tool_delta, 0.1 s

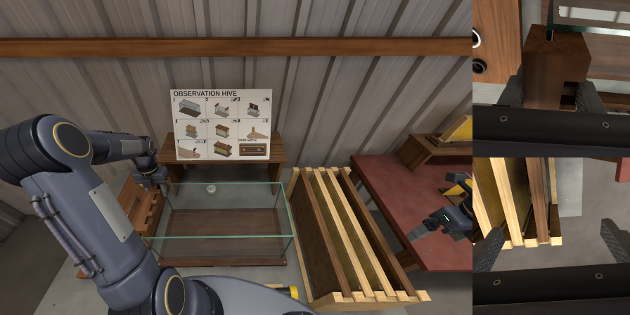R 529 488 192, 0 100 0, 100 0 1, 110. L -314 611 412, 0 99 -14, 100 0 1, 47. Base. Camera 890, 0 71 71, 100 0 0

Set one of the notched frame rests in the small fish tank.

R500500500 L502500516500500500490 B500500500
